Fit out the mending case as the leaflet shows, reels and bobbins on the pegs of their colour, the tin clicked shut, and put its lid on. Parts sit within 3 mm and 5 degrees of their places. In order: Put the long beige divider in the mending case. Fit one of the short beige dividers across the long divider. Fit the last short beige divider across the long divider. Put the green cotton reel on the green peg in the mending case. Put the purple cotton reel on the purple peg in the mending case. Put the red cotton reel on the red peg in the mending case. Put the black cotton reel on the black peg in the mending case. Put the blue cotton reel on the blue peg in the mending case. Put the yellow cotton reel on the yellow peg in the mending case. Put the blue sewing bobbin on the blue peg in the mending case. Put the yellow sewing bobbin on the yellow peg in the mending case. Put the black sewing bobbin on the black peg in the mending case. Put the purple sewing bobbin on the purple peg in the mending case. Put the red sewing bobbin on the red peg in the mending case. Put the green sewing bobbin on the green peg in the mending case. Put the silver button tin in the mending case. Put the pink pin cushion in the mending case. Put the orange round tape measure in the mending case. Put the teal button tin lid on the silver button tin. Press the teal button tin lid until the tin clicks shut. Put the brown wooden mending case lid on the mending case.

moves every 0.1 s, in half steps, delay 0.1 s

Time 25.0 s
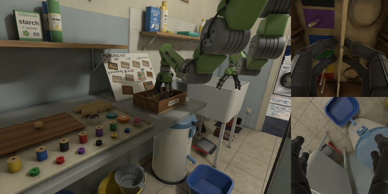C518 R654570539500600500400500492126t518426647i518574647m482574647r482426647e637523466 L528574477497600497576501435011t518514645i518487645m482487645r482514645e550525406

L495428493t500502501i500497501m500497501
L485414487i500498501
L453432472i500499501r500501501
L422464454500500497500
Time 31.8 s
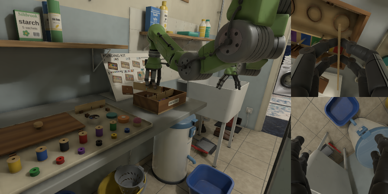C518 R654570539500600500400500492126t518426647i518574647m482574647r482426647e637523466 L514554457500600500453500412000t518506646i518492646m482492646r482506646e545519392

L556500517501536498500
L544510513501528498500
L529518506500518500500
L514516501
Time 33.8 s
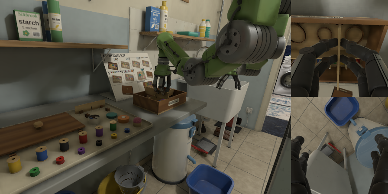C518 R654570539500600500400500492126t518426647i518574647m482574647r482426647e637524466 L525563460501600501433502426000t518506646i518492646m482492646r482506646e550523391

L500524497
L500532497
L501540496
L501536496
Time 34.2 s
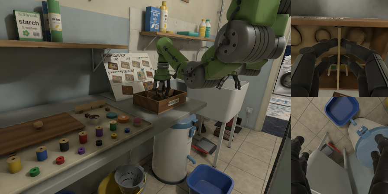C518 R654570539500600500400500492126t518426647i518574647m482574647r482426647e637523466 L525569460501600501433502426000t518506646i518492646m482492646r482506646e551525390

L500526497
L500522497
L500522497
hold
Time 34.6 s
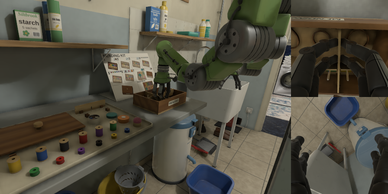C518 R655569539500600500400500492126t518426647i518574647m482574647r482426647e637523466 L525571460501600502433502426000t518506646i518492645m482492645r482506646e551527389

hold
L499502494
L499488494
L500474497
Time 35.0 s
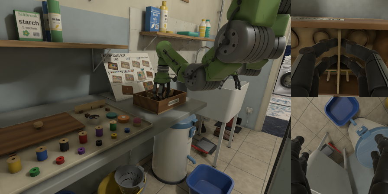C518 R654570539500600500400500492126t518426647i518574647m482574647r482426647e637523466 L525571460501600502433502426000t518507646i518492646m482492645r482506646e551527389

L501458496
L501454496
L501454496
L500458497
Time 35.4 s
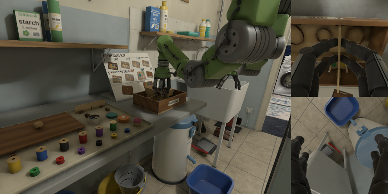C518 R654570539500600500400500492126t518426647i518574647m482574647r482426647e637523466 L525564460501600502433502426000t518507646i518492646m482492645r482507646e551524390

L501462498498500499500
L501472498495500496500
Re500502500 L503484497492500494500e494468511
hold
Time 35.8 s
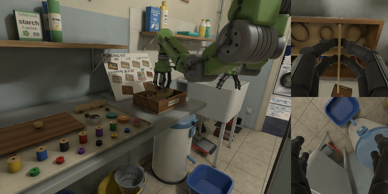C518 R654570539500600500400500492126t518426647i518574647m482574647r482426647e637523466 L525557460503600500433502426000t518507646i518492646m482492645r482507646e550520392

L501496496
hold
hold
hold
hold
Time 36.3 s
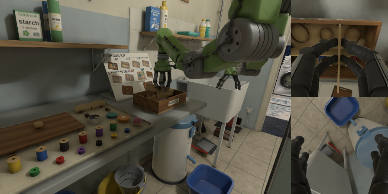C518 R654570539500600500400500492126t518426647i518574647m482574647r482426647e637524466 L525557460504600498433501426000t518507646i518492646m482492645r482507646e550517392

L500500497
hold
L501500496
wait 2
Lr500481490
L498502499
L499504502499502502500
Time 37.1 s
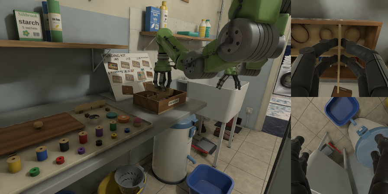C518 R654570539500600500400500492126t518426647i518574647m482574647r482426647e637524466 L525557460504600498433501426000t518507646i518492646m482492645r482507646e550517392

L499504502
L500502500499500502500
L500502497
Re500502503 L501504496e501494498
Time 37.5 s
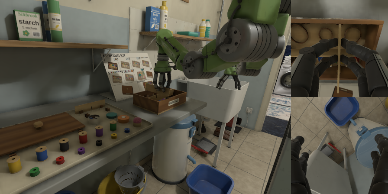C518 R654570539500600500400500492126t518426647i518574647m482574647r482426647e637524466 L525558461503600497433500426000t518507646i518492646m482492645r482507646e550517393

L500506497e498498499
L500510497e500502500
L500512497e499508502
Re500494500 L500514497e501508498
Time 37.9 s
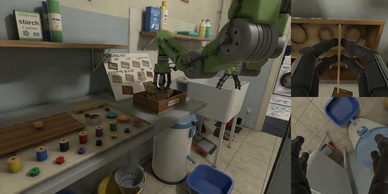C518 R654570539500600500400500492126t518426647i518574647m482574647r482426647e637524466 L525560461503600497433500426000t518507646i518492646m482492645r482507646e550517393

L500516497e500510500
L501522496e501510496
L501524496
L501520496
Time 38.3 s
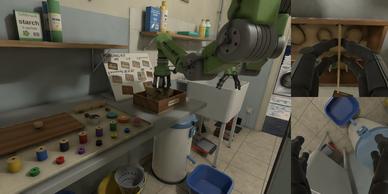C518 R654570539500600500400500492126t518426647i518574647m482574647r482426647e637524466 L525564461503600497433500426000t518507646i518492646m482492645r482507646e550519392

L503526497
L503538497
L501542496
L501534496
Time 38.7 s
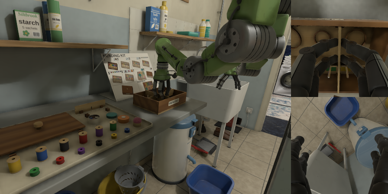C518 R654570539500600500400500492126t518426647i518574647m482574647r482426647e637524466 L525570461503600497433500426000t518507646i518492646m482492645r482507646e550522392

L501522496
hold
L501518496
hold
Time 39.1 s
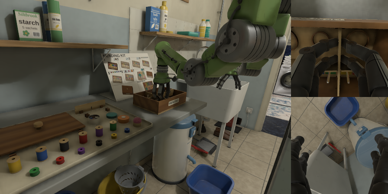C518 R655569539500600500400500492126t518426647i518574647m482574647r482426647e637524466 L525572461503600498433500426000t518507646i518492645m482492645r482507646e550523391

hold
L502504494
L502490494
L501476496
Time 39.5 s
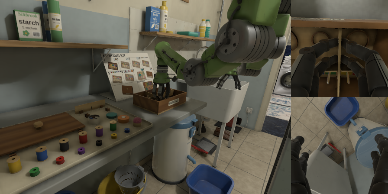C518 R654570539500600500400500492126t518426647i518574647m482574647r482426647e637524466 L525572461503600498433500426000t518507646i518492645m482492645r482507646e550523391

L501460496
L502454494
L503456497
L501466498502500501500
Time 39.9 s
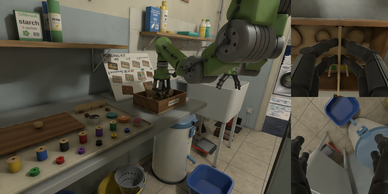C518 R654570539500600500400500492126t518426647i518574647m482574647r482426647e637524466 L525566460503600497433500426000t518507646i518492645m482492645r482507646e550521392

L497474500503502503500
L497484500
hold
hold
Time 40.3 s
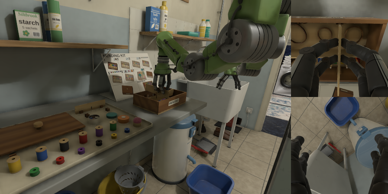C518 R654570539500600500400500492126t518426647i518574647m482574647r482426647e637524466 L525561461502600499432500427000t518507646i518492645m482492645r482507646e550518392

hold
L500500497500498500500
L500502497499498502500
hold
hold
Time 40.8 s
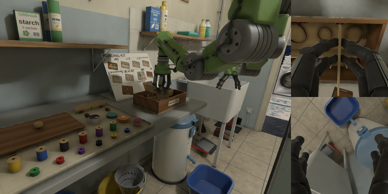C518 R654570539500600500400500492126t518426647i518574647m482574647r482426647e637524466 L525561461502600498433500426000t518507646i518492645m482492645r482507646e550518392

L500502497
L501506496
L501510496
L500512497
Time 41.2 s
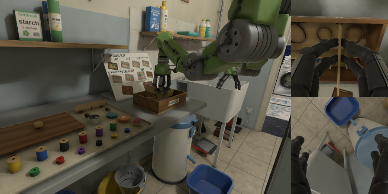C518 R654570539500600500400500492126t518426647i518574647m482574647r482426647e637524466 L525562461501600498433499426000t518507646i518492645m482492645r482507646e550519392

L500512497
L498514496
L498520499
L498524499
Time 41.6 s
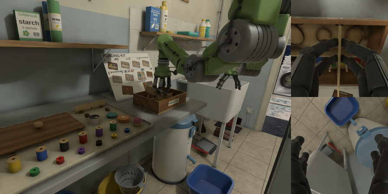C518 R654570539500600500400500492126t518426647i518574647m482574647r482426647e637524466 L525564460501600498433499426000t518507646i518492646m482492645r482507646e550520392

L498524499
L500524497
L498532496
L498550496
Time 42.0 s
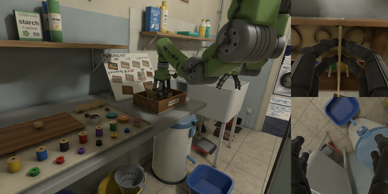C518 R654569539500600500400500492126t518426647i518574647m482574647r482426647e637524466 L525568461501600498433499426000t518507646i518493645m482492645r482507646e550522391

L498554496
L498544496
L499530494
Li500514493
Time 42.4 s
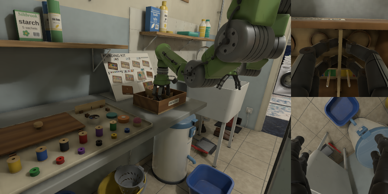C518 R654570539500600500400500492126t518426647i518574647m482574647r482426647e637524466 L525577461502600497433499426000t518503644i518497644m482495644r482503644e551525391

Lm500514493
hold
hold
Lr500483491
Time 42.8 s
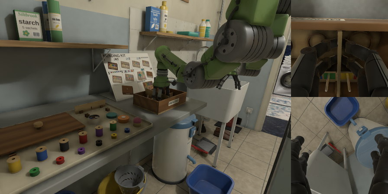C518 R654569539500600500400500492126t518426647i518574647m482574647r482426647e637524466 L525577461501600498433499426000t518505646i518495645m482494644r482504645e551525390

L498492499
L498476499t500489494i500515492r500483491
L500462497t500495497i500506497m500506497r500492496
L501454496t500499499i500502499m500503499r500495498
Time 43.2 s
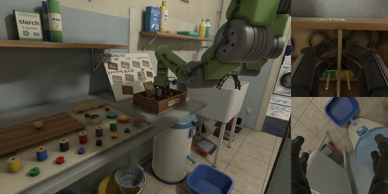C518 R654570539500600500400500492126t518426647i518574647m482574647r482426647e637524466 L525575461501600498433499426000t518504645i518497644m482494645r482504645e551525391

L501450496t500493497i500509496m500510496r500489495
L500452497t500489494i500515492m500514493r500486492
L500462500502500501500t500488494
L499478502505500504500
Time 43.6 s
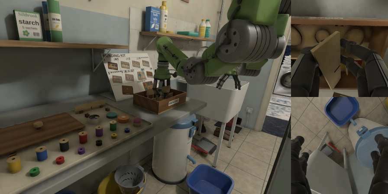C518 R654570539500600500400500492126t518426647i518574647m482574647r482426647e637524466 L525566461501600498433499426000t518506645i518495645m482496644r482501644e550521391

L496496502508500509500r500485492
L493508502510502510500r500484492
L496510502508502509500
Lt500495497i500507497m500506497r500493496
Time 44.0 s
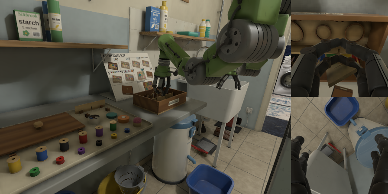C518 R654570539500600500400500492126t518426647i518574647m482574647r482426647e637524466 L524564462496600503432499426000t518506645i518495645m482494644r482504645e551523390

L501502498t500499500i500500501m500499500r500499499
Lt500499500i500499500r500499499
Lt500499499r500499499
Li500501499
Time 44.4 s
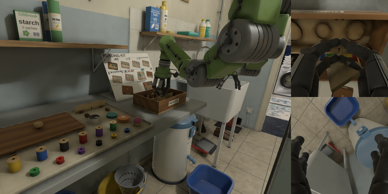C518 R654570539500600500400500492126t518426647i518574647m482574647r482426647e637524466 L523565462494600505432499427000t518507646i518494646m482492645r482505645e552524389

L504502495r500498499
L507504495t500496498i500505498m500505498r500495497
L508506496t500501501i500498501m500498501r500502501
L508506499t500499502i500500502m500500502r500500502
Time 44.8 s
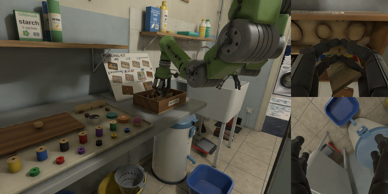C518 R654570539500600500400500492126t518426647i518574647m482574647r482426647e637524466 L524565462494600505432499427000t518507645i518494645m482492645r482505645e552524389

L508506499t500498501i500501502
L507504498t500497500i500503501m500503501
L508504496t500498499i500502499m500501499r500499499
L510506498t500493496i500509495m500509495r500491495
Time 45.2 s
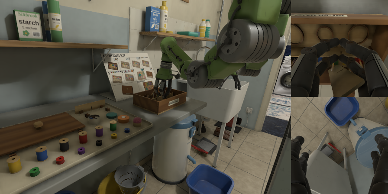C518 R654570539500600500400500492126t518426647i518574647m482574647r482426647e637524466 L526567462494600504432499427000t518507647i518493647m482491647r482506647e553525388

Lt500496498i500505497m500505497r500494497
hold
Lm500503499
L501498496t500499499i500502499m500502499r500497499
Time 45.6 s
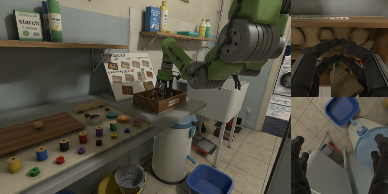C518 R654570539500600500400500492126t518426647i518574647m482574647r482426647e637524466 L527568462494600504432499427000t518506646i518493646m482493646r482505646e553525388

L501494493t500506500i500495500m500495500r500505500
L502492488t500513500i500488500m500488500r500513500
L502490488t500514500i500486500m500487500r500515500
L502488488m500491501
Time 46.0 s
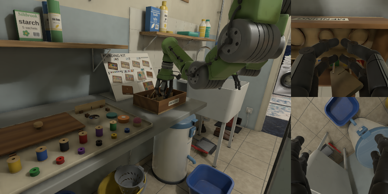C518 R654570539500600500400500492126t518426647i518574647m482574647r482426647e637524466 L527567461494600505432499427007t518512646i518489646m482488646r482510646e554525387

L503484484i500495500
L507482479t500501500
L509478479m500499500
L512478479
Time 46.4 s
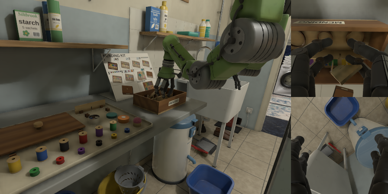C518 R654570539500600500400500492126t518426647i518574647m482574647r482426647e637524466 L528564459494600505432499427026t518521646i518479646m482480647r482521646e554524385

L514478480
L515474481497502500500
L515468481494504501500
L516466487489510504500
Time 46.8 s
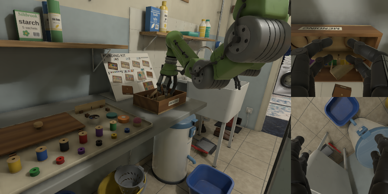C518 R654570539500600500400500492126t518426647i518574647m482574647r482426647e637524466 L531559455494600504432499427026t518521646i518479646m482479646r482521646e556523383

L514466499482516506500
L511466509476522507500
L510468513474524507500
L507470514472524508500
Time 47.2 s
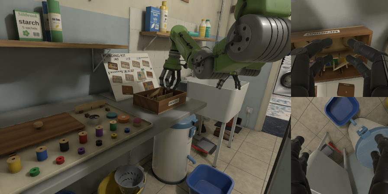C518 R654570539500600500400500492126t518426647i518574647m482574647r482426647e637524466 L533552454490599494425489435026t518521646i518479646m482479646r482521646e556514387

L507470514472524508500
L504474514472524508500
L501478514472526508500
Re502502501 L499484514472526508500e506434552
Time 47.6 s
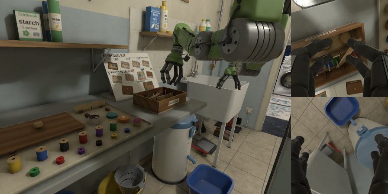C518 R654570539500600500400500492126t518426647i518574647m482574647r482426647e637524466 L534547458482596477416473453026t518521646i518479646m482479646r482521646e557500397

L496488517472524508500
L493492518475524508500
L488496518475526508500
L488498518474526510500e508488553
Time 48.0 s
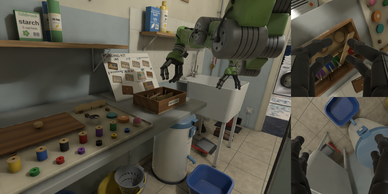C518 R654570539500600500400500492126t518426647i518574647m482574647r482426647e637524466 L533544461471588462411461475026t518521646i518479646m482479646r482521646e558488408

L486502520474524510500e508496556
Re502496501 L483506520475524508500e508506553
Re502490501 L481510523476524507500e506510552
Re500492503 L480520525482520506500e503520547
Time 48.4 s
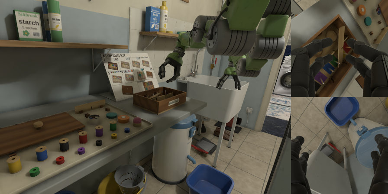C518 R654570539500600500400500492126t518426647i518574647m482574647r482426647e637525466 L530544466459578452412453500026t518521646i518479646m482479646r482521646e559486419

L480530525489512504500
L481534520496506502500
L482532519
L488526511
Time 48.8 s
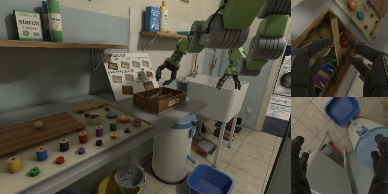C518 R654570539500600500400500492126t518426647i518574647m482574647r482426647e637524466 L525549471452571448414451513026t518521646i518479646m482479646r482521646e559490428

L495512503
hold
hold
L501504486502500507500t500498500i500502500m500502500r500498500
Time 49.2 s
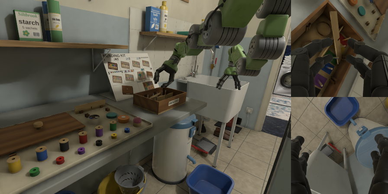C518 R654570539500600500400500492126t518426647i518574647m482574647r482426647e637524466 L524553473452571448414451513026t518521646i518479646m482479646r482521646e558492430

L502510473504500514500i500503499m500503499r500497499
L501518454508498522500t500493498i500509497m500510497r500491497
L502522444507498526500t500499500i500501500m500501500r500499500
L499532450505498522500t500495499i500506499m500506499r500494499
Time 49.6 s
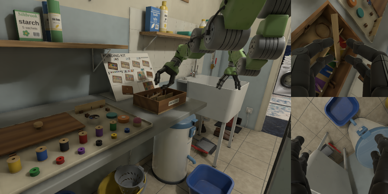C518 R654570539500600500400500492126t518426647i518574647m482574647r482426647e637524466 L524555469446568451418444511020t518518646i518483645m482483645r482517645e560497424

L497536469503500513500t500502501i500497502m500497502r500503502
L494524485501500506500t500497499i500503499m500504499r500497499
Lt500502501i500497501m500497501r500503501
Lm500497501
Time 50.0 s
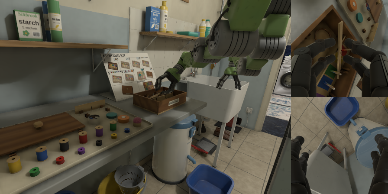C518 R654569539500600500400500492126t518426647i518574647m482574647r482426647e637524466 L523561462439563452425435510016t518516646i518485646m482485646r482516646e562505417

hold
L501498496i500498501
Lr500501501
L501498496
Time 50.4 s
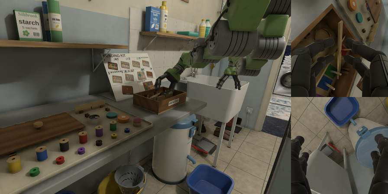C518 R654570539500600500400500492126t518426647i518574647m482574647r482426647e637524466 L523561462439563452425435510019t518517647i518483646m482482647r482517646e562505417

L501498496
hold
hold
hold
L492506491
